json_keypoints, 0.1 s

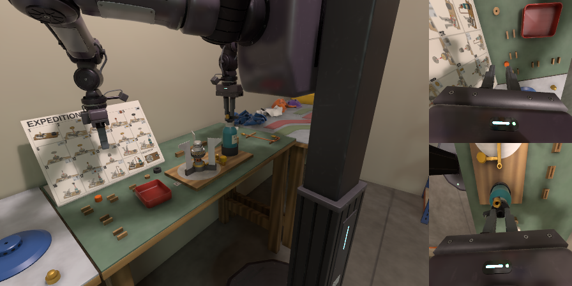R 381 -69 206, 0 0 -100, 97 23 0, 17. L 436 434 181, 0 0 -100, -99 12 0, 22. Base. Camera -323 558 434, 74 -57 -36, -62 -79 -4
{"right": {"points": [381.3, -69.1, 326.1, 363.2, -73.3, 206.1, 399.1, -64.8, 206.1]}, "left": {"points": [436.2, 433.9, 300.9, 415.2, 436.5, 180.9, 457.3, 431.6, 181.0]}, "base": [0.0, 0.0, 0.000]}

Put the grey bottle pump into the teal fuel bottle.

{"right": {"points": [380.5, -68.8, 321.7, 370.3, -69.2, 201.7, 390.3, -68.5, 201.6]}, "left": {"points": [436.3, 433.7, 300.8, 415.3, 436.3, 180.8, 457.4, 431.4, 180.9]}}
